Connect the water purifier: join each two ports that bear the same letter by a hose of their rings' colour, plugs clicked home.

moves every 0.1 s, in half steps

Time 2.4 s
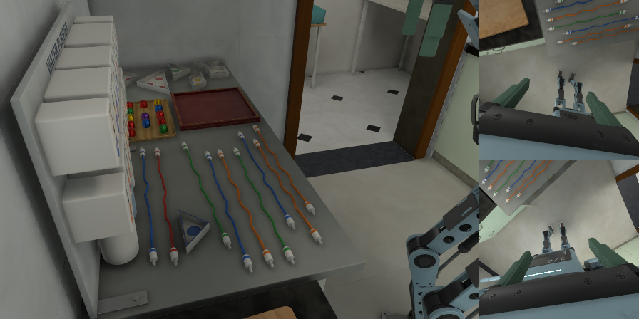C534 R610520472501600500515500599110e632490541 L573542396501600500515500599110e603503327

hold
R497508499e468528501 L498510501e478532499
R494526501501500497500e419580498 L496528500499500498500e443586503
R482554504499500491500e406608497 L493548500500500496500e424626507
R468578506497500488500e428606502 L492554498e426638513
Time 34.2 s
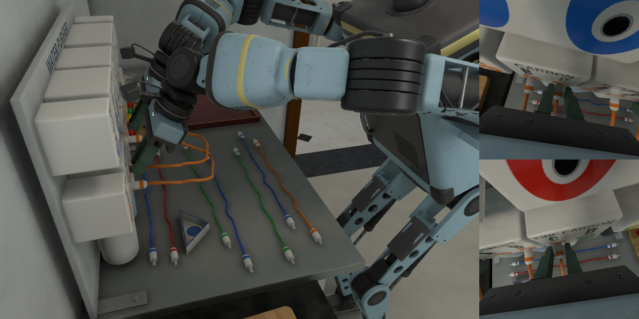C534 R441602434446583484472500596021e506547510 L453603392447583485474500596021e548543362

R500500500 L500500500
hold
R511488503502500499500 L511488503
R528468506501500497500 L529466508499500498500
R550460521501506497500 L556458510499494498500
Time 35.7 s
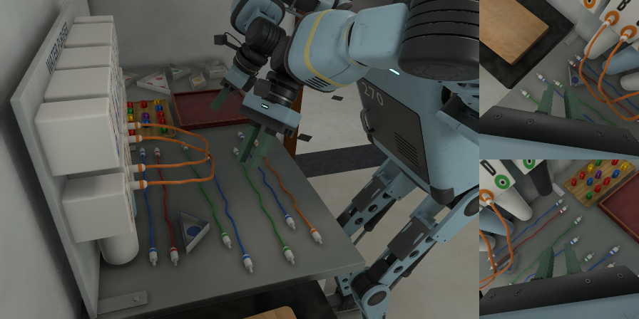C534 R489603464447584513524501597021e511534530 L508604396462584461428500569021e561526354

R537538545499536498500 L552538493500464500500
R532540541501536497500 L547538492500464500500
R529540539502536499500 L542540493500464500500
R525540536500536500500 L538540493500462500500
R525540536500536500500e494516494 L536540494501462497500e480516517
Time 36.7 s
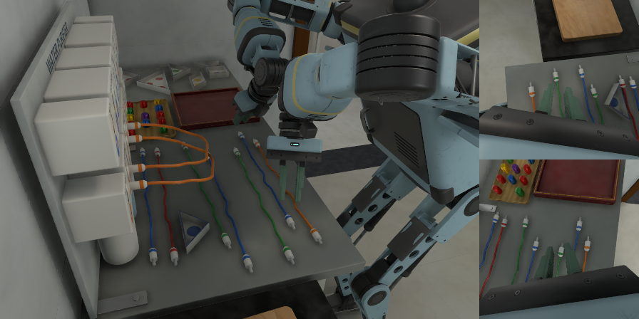C534 R504625483466584543579501561021e507546528 L531625394496584446400500507021e551537361

R538546528499534498500 L543544509500464500500
R540546527500534500500 L546546509502466499500
R543546523500532500500 L545546512502470499500
R539540518500526500500e495526496 L542540514500474500500
R536536516500520500500e497524495 L536534513500478500500
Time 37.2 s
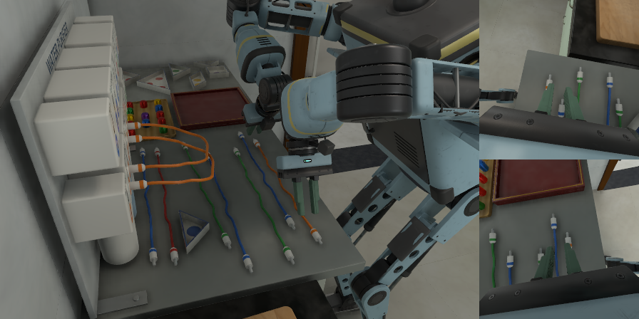C534 R515636489479584550593501538021e505555527 L542636397511584446402500480021e547546363

R526526512500514500500e498520497 L527526509500484500500
R519520507500510500500e497514499 L520520506500490500500
R511512503500506500500 L512512504500494500500e497506502
R506506501 L507506503e498500501
R503502501499502498500 Le499496503
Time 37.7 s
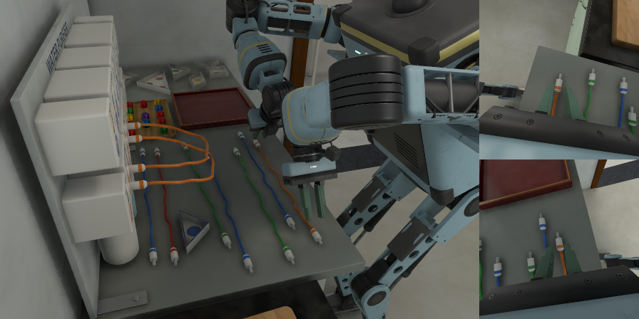C534 R519641491483584552596501529021e504559526 L547641399516584448404500471021e545550365

hold
R500500500500500500500
hold
hold
R496512509 L503508493
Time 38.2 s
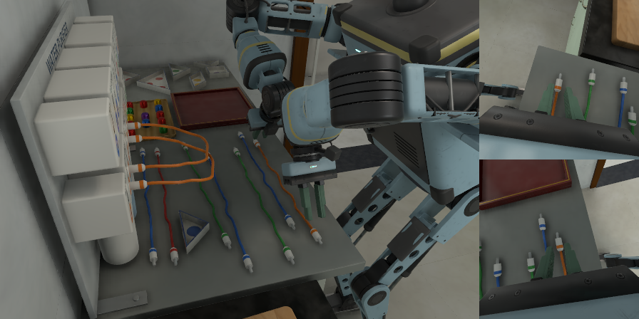C534 R519641491484584552596501529021e505558527 L547641399516584448404500472021e545549365

R492534521 L506522482
R492542521 L505532481503500501500
R495534510 L503534486
R499522503 L502530492500500500500
R500514500 L501524494
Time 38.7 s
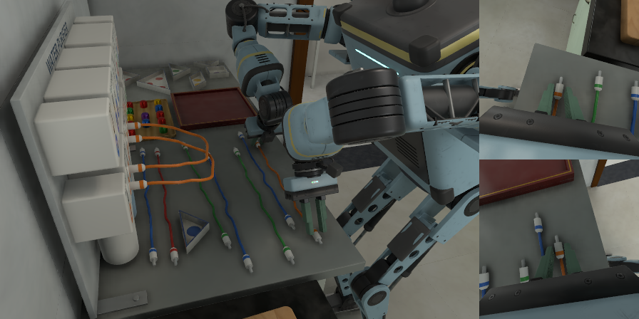C534 R518649495484584552596500529021e504563529 L548648395516584448404500471021e545554363

R498508501 L499514498
L500508500
hold
L500502500
R500500500502500499479 L500500500500500500479
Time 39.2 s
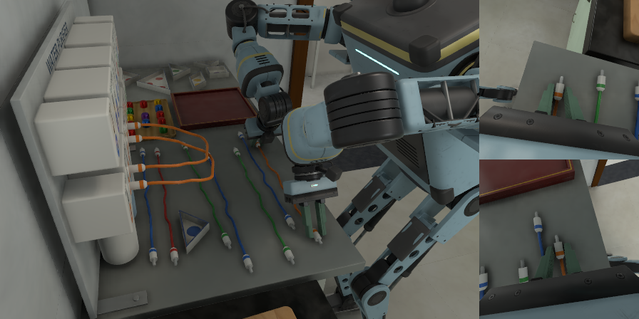C534 R518650495484584552596500529020e504564529 L548651395515584448404500471020e545556363

L500500500
hold
hold
R500496500 L500496500
R500480500 L500480500
R500468500 L500470500
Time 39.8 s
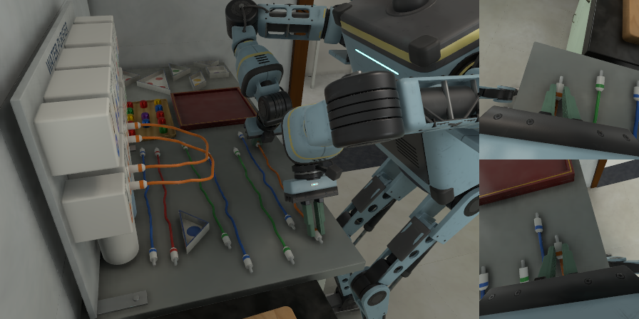C534 R518648495484584552596500529013e505563529 L548649395516584448404500471013e545555363

R500478500 L500478500
hold
R500500500 L500500500
hold
R499496498 L499496498500502500500
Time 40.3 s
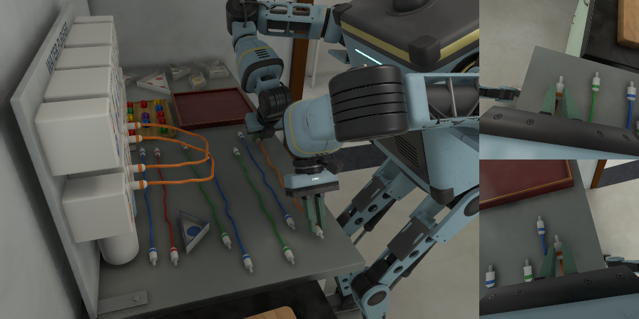C534 R518646495484584552596500529013e505561530 L548646395516584448404500471013e546553362

R492480491498494501500 L493478493500508500500
R483462480498486501500 L482458483500516500500
R469448465500476500500 L466446472498524501500
R457444454502468499500e502454477 L452444464497532499500e525448480
R456446447500466500500e503454470 L451446462499536498500e528450478
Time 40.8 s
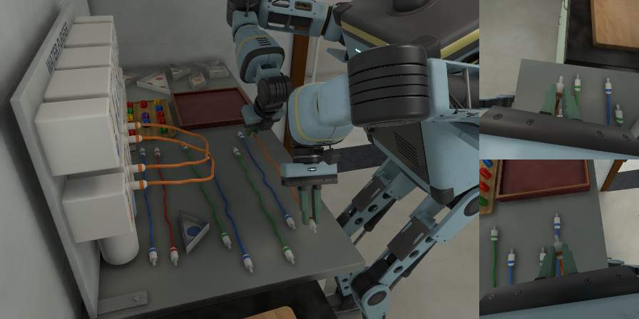C534 R511635488476584549589500545013e505554527 L541635389506584446401500489013e550543358

R463450448500466500500 L456450466500536500500e533454473
R469452446500464500500 L462452472500536500500
R472452447500464500500 L463452474498536501500
R475456445500464500500 L466456476498536501500
R477456444498466501500 L467458478500536500500e537486461
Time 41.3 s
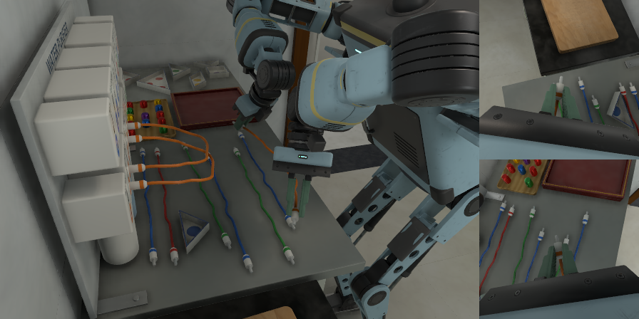C534 R504623475463584539572500569013e507544520 L531624382489584446402500520013e559533350

R480456442498466501500 L467458481500536500500e536498456
R480456442501466502500 L468458482500536500500e539494460
R482458441501464502500 L469456484500536500500e540488466
R484458440500464500500 L470456486498536501500e539498464
R483458438500466500500 L467460488498534501500e535508462
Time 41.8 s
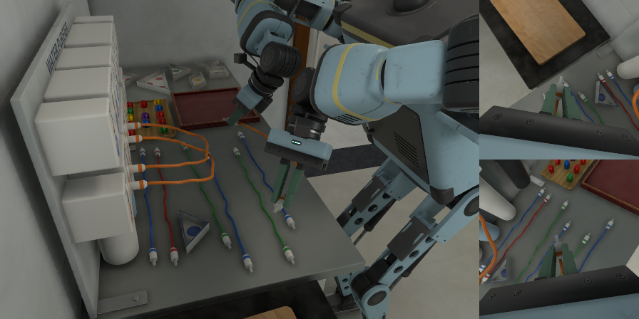C534 R498610457451584523543500590013e509537514 L521611377470584454416500554013e570532340

R479460435500466500500 L464464487500534500500
R474464431498466501500 L457464487500536500500
R467468428498466501500 L449468487500536500500
R457474428500464500500 L439474486500536500500
R446480425500464500500 L431480484500536500500
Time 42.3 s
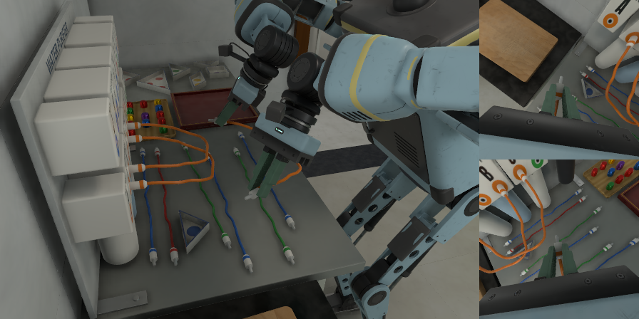C534 R490601438446584506512500599013e510535508 L508602373457584467439500579013e578533333

R437488421500466500500 L420488481500534500500
R432492420500468500500 L415492480500534500500e491512501
R428494422498468501500 L413494481500534500500e485508507
R429496427498470501500 L413496481498532501500
R429502438498476501500 L418502482498524501500
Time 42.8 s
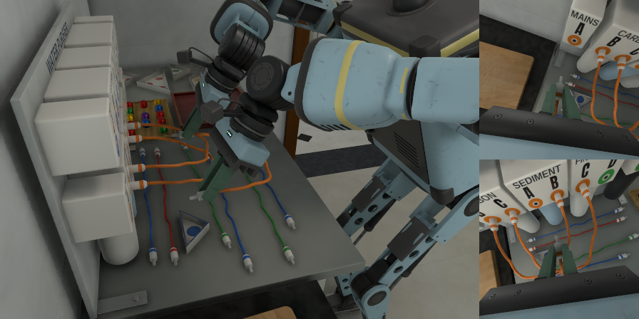C534 R472599417447584490482500598013e510541498 L485600367449584481466500594013e575536333

R433510452500484500500 L426510483501516502500
R441514469500490500500 L437514485501510502500
R453516482 L452514487
R469512491 L468510494
R479508497 L479506497
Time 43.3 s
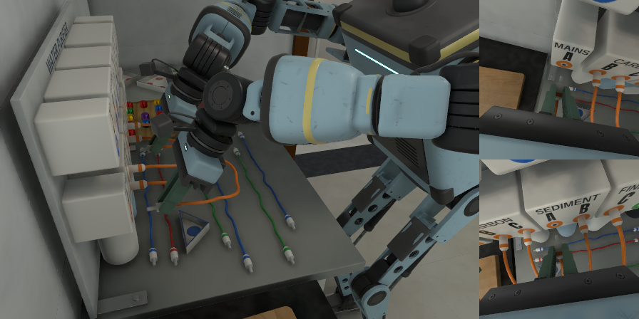C534 R457602408448584485473500596013e511548489 L470603363447584486474500597013e567541337

R489504497 L489504497
R494502499 L493502497
R497500499
hold
hold
L500500500
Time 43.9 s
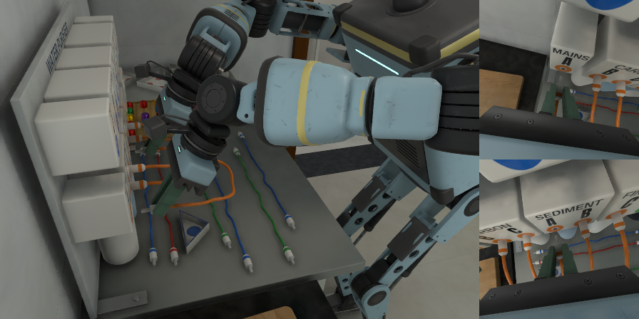C534 R456602408448584485473500596013e511549488 L468604363447584486474500596013e566542338

R492502498 L493498500499500498500
R485502498 L486498497
R481502495 L482500497
R481500495 L481500495
R480500494 L480500494
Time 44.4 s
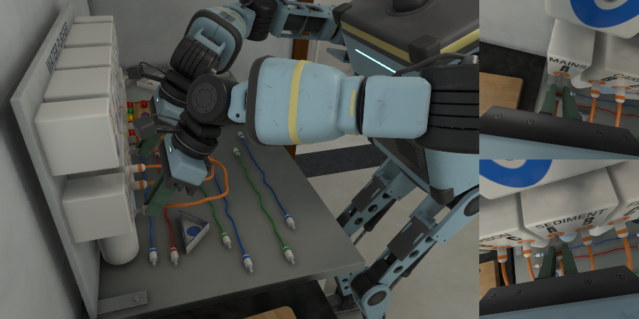C534 R452603407448584485473500596013e512551485 L465603362448584485474500596013e564543340

R475500494 L477502493
R469506496499500503500 L473504491
R462508495 L468504487
R457510496 L464506484500500504500
R448514497499500506500 L460510480
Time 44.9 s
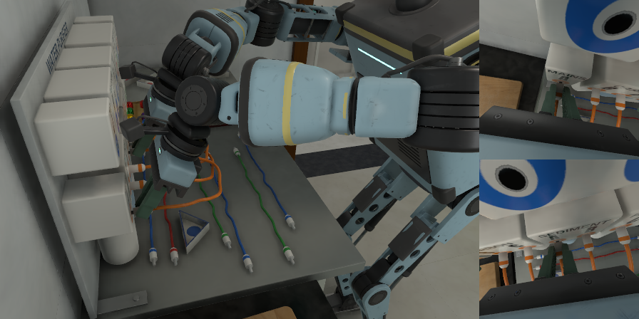C534 R449602406449585485473500596013e514554480 L461603361449585486474500597013e560545343

R451514497 L460510480
hold
R468512498 L477508489e501492502
R484508501 L490504495498498504500
R496506500498502504500 L502502499
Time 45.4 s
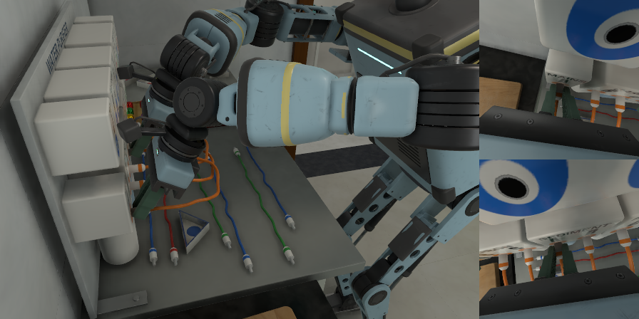C534 R449602406449584485473500596013e513553481 L461603361448584486474500597013e561544343

R504502502 L509500504499498503500
R506502501 L509498504
hold
L508498505
R504502502502500499500
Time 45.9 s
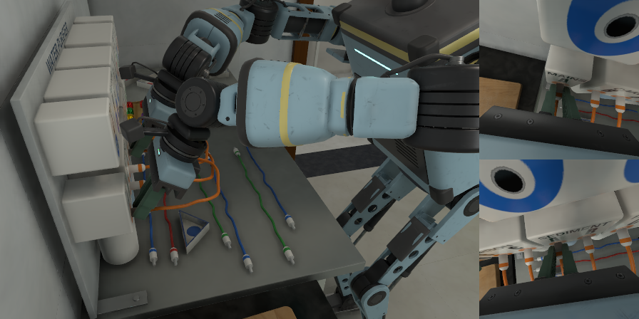C534 R449602406447584485473501596013e512552483 L461604361447584486473500596013e562543342

L509498504501500497500
hold
hold
R503498501500500500500 L503498501500500500500
hold
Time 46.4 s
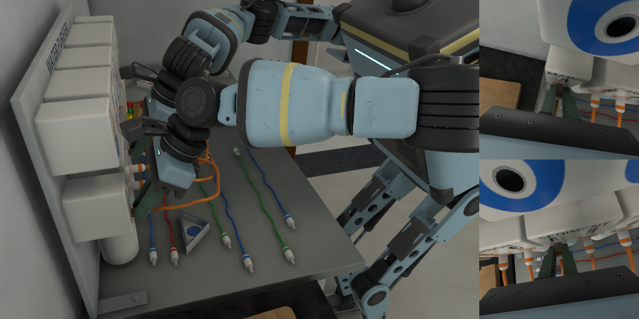C534 R449602406447584485473500596013e513552483 L461604361447584486473500596013e562543342

hold
hold
R500498500 L500498500
hold
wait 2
R500498500500500500510 L502500499500500500510
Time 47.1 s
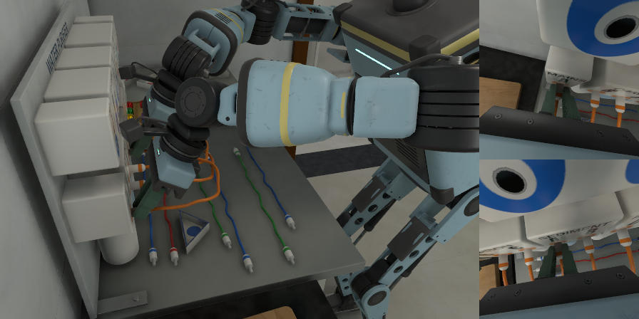C534 R449602406447584485473500596013e513552483 L461604361447584486473500596013e562544342

R500500500500500500508 L500500500500500500508
hold
hold
hold
R512488504 L514486503
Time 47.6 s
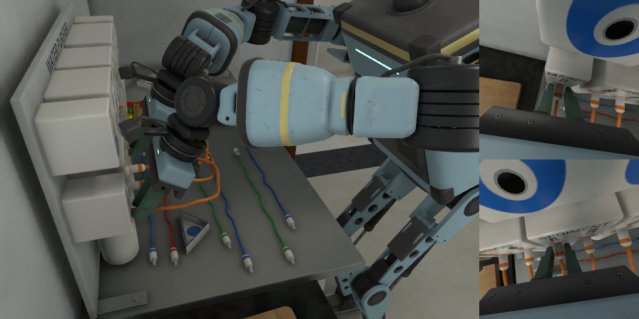C534 R449602406447584485473500596021e513552483 L461603361447584486473500596021e562544342

R529466508 L532464511
R547460523500504500500 L554458518502496499500
R566472542497512499500 L573472523502488499500
R575488557497516499500 L582492527503484501500
R578502565497518499500 L587504531503482501500
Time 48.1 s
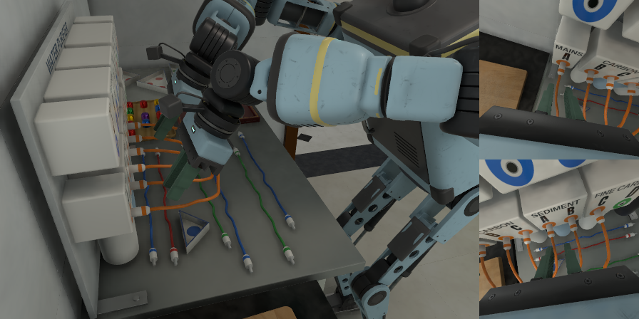C534 R462595414446583488480502598021e510543496 L476596366448584483467498594021e571537336

R581510565496520498500 L590512531504480500500e531480485
R582512567496522498500 L590512531504478500500
R581514570496522498500 L588514532506478501500
R579516571496522498500 L588518535504478502500
R571524573497524499500 L580526535504478502500
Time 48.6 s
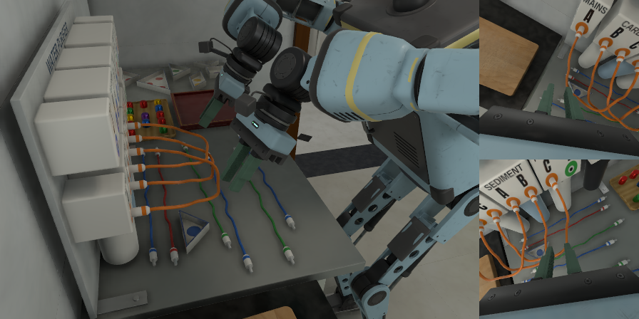C534 R484598433445584494499506600021e509537512 L500599375451584476449494586021e578534333

R560536578496526500500e499496540 L570536537506476501500e489498509
R542550580494528499500 L554550537506474501500e468500524
R524562581494528499500 L535564537504472502500e449516532
R509574579496528500500 L519572538504472502500e437530539
R498578577496526500500 L509576537504474502500e435538543
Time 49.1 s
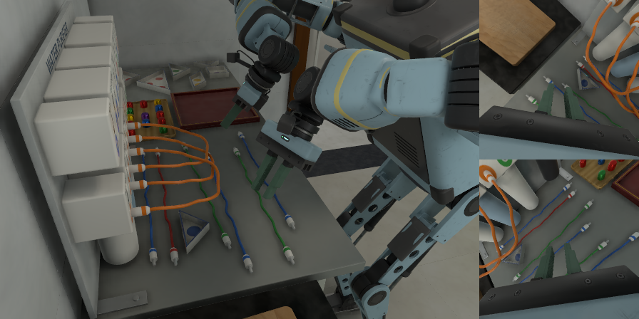C534 R494612455445583504524511596021e507542523 L513614385455583468430490571021e568537339

R491576574496526500500 L500576535505474504500e437542546
R488576571496528500500 L495578534505472504500
R470572566495530503500 L479572527505470504500
R447564559495532503500 L457566517503468505500
R425548542495532503500 L434548503503468505500
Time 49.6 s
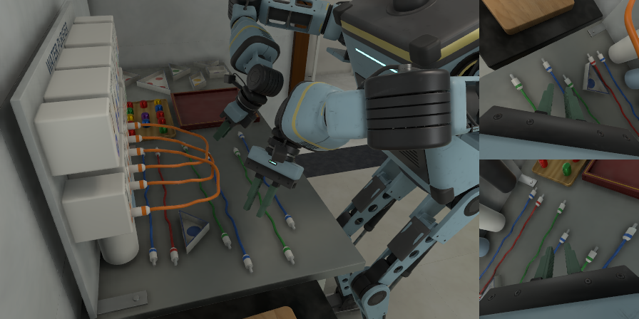C534 R487632473446583515549516586021e506554534 L509634393462583459414485548021e552550351

R410532525495530503500 L419532491503470505500
R401518512495528503500 L408518481503474505500
R397510505495526503500 L403512480503474505500
R397508500498524504500e493512466 L402508478501474506500
R397506498498524504500e492514453 L400508479501476506500
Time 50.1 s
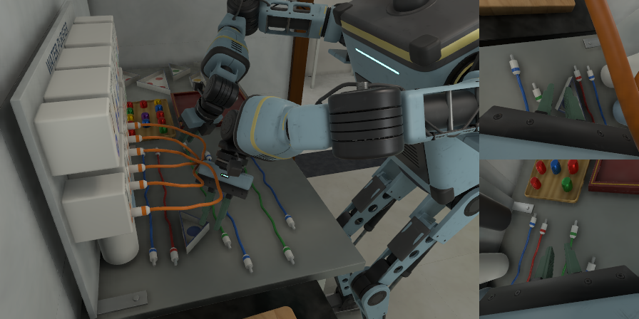C534 R460638477449582526569521569021e505560530 L485640389470582451405480524021e545560362

R402506497496524505500 L403506480501476506500
R411506496496522505500 L411506482501478506500
R424506495498518504500 L425506485500482504500
R439504496497514502500 L440504487502484503500
R455502495498510501500 L456502490502488503500
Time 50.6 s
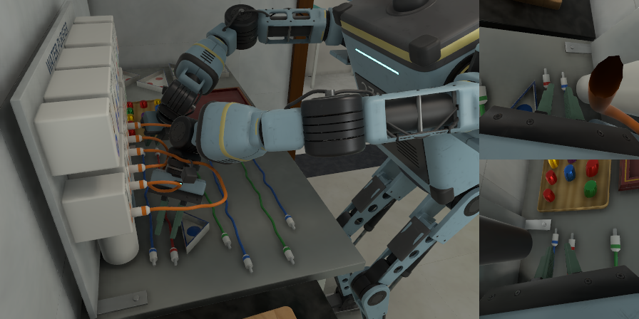C534 R438640476453581534581524554021e504567517 L463642385477582447403476505021e539570379

R469500496499508503500 L469500491501492502500
R483502496 L481500495500494500500
R489502497 L488498496
hold
hold
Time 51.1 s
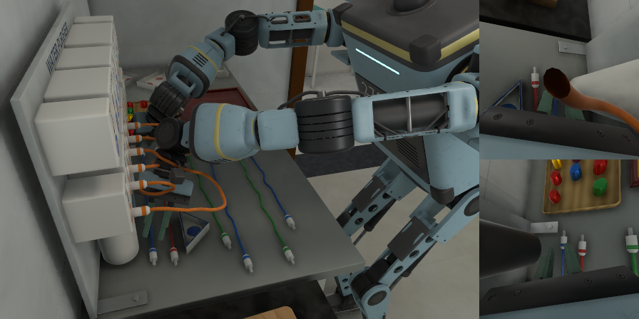C534 R433640476453581535582526551021e504569513 L458642384478581445403474501021e538573386

R499500498500500500500 L499500498
hold
hold
R492514510500500500507 L499518487502500499507
R484528517 L499538475
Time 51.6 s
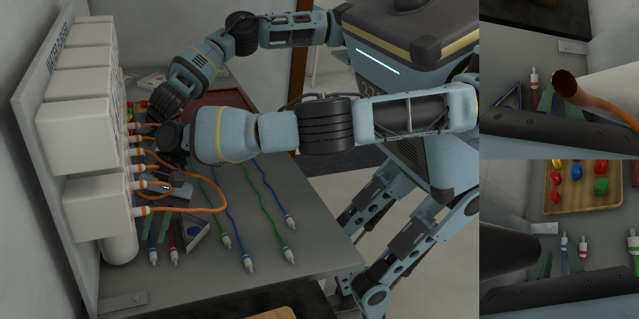C534 R432641477453581535582526550027e504569513 L458643383477581445404474502022e538574386

R486536516 L498540478
R493534507 L500530488
R498528504 L501518497
R499522503 L502512499502500499500
R497512502
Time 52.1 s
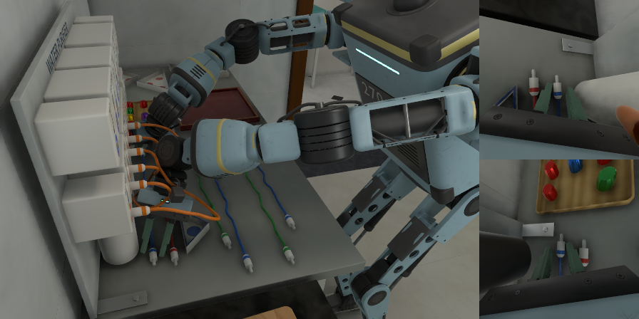C534 R430649479453581535582526550028e505575511 L458650380477581446404474502028e539579387

R497508499
hold
hold
R497506499498500501472 L500506500501500497472
hold
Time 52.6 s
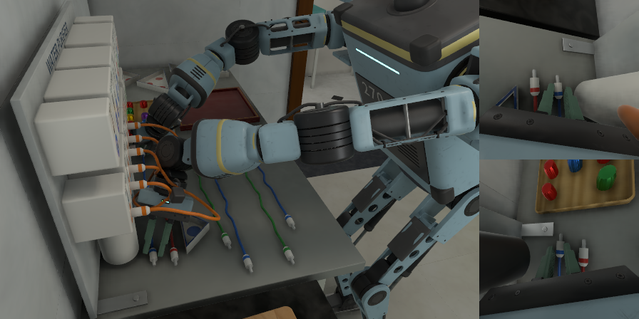C534 R430649479453581535582526550015e505575511 L458650380477581446403474502015e539579387

hold
hold
R498502501 L499502498
R498488501 L499486498
R498472501 L499472498
R498474501 L501474497
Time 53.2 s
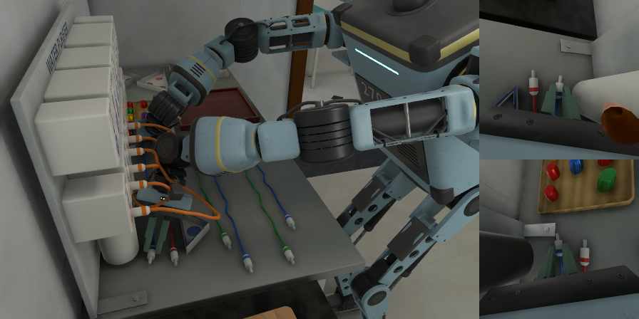C534 R430647479453581535582526550013e504573513 L458648380478581446403475502013e539577385

R501490502 L501488497
hold
hold
hold
hold
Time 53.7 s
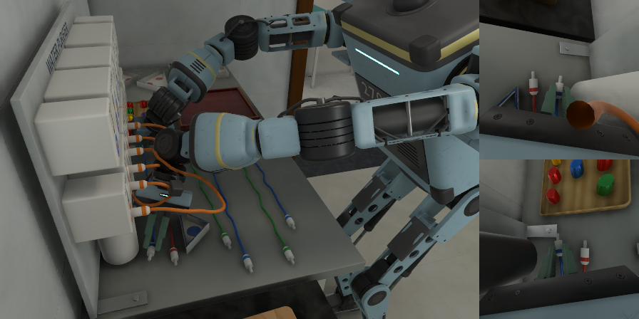C534 R430645479453581535582526550013e504572513 L458646380478581446403475502013e539576385

hold
hold
R498514501
R498524501502500499510
R500520500502500499508
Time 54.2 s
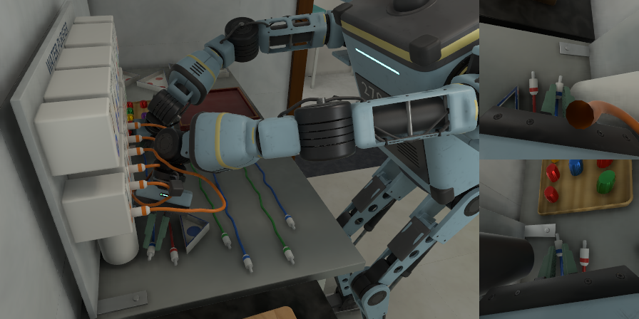C534 R430648479453581535583526550017e504574512 L458646380478581446403475502013e539576385

hold
hold
R499498498
R501482494
R505466492
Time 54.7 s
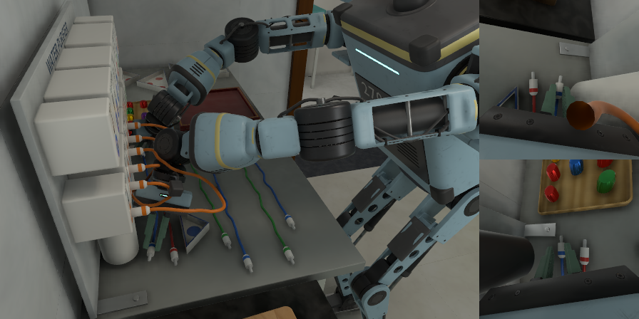C534 R430647479453581535582526550021e504574512 L458646380478581446403475502013e539576385

R505466490
R507476489
R507484489
R504490491
R501496494
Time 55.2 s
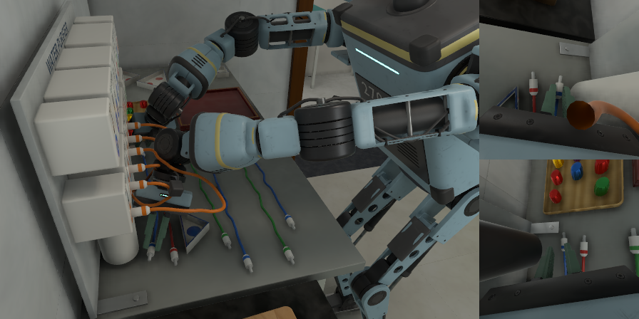C534 R432641476453581535582526550021e504570512 L458646380478581446403475502013e539576385

R501498497
hold
hold
R496508505502494496507
R492518510505486492500
R491530512503486493500
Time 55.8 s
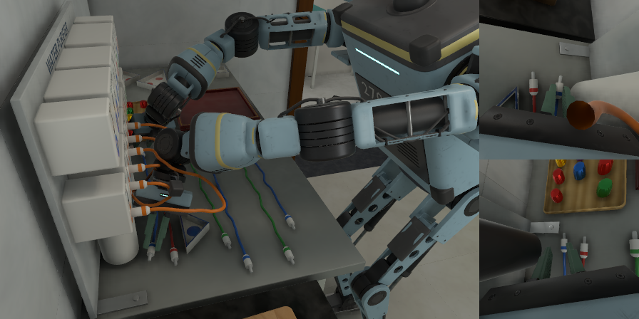C534 R431642477454582534581523555028e504570512 L458646380478581446403475502013e539576385

R492536510502490496500
R494532506502494499500
R498524501
R500514500
R500508500
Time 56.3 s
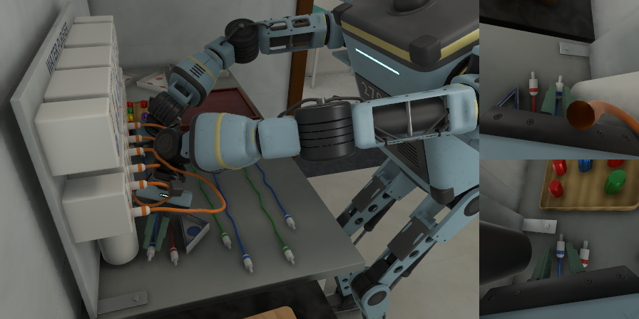C534 R430649478453582533578521559028e505574512 L458646380478581446403475502013e539576385

hold
hold
R500504500502500499472
hold
hold
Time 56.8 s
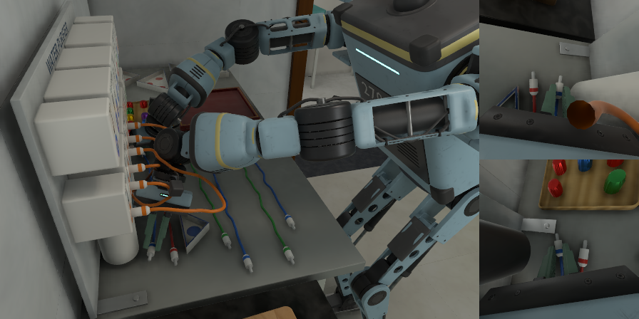C534 R430650478454582534578520559013e505575511 L458646380478581446403475502013e539576385

R498502501
R498498501
R498484501
R498470501
R498476501
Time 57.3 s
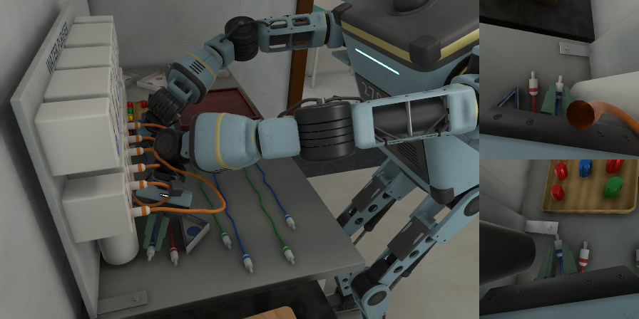C534 R430646478453582533578520559013e504573513 L458646380478581446403475502013e539576385

hold
R500500500
hold
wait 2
R508482502 L508478502
R520466506 L522460505
